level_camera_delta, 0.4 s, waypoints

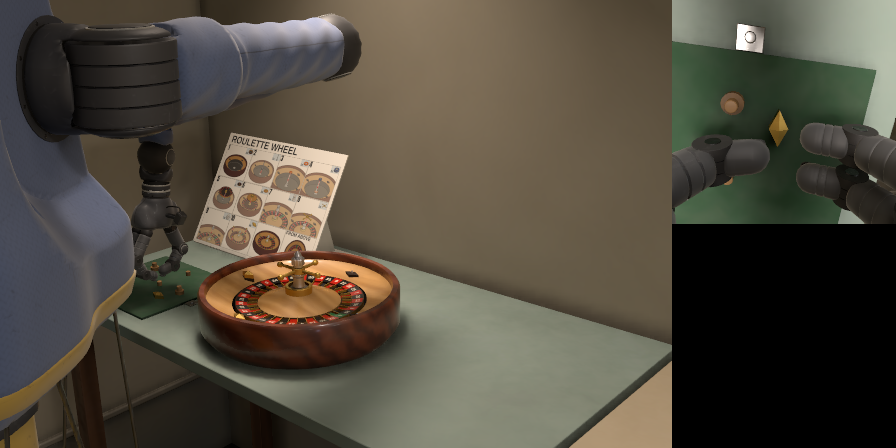R -408 667 1707, -7 99 -10, -63 -12 -77, 19, tips 0 -22 159, 15 20 160, -15 20 160. Base. Camera 716, -1 31 95, 100 3 0

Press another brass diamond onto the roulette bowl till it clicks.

R501543500500500500499t500500500i500500500m500500500 B500500500
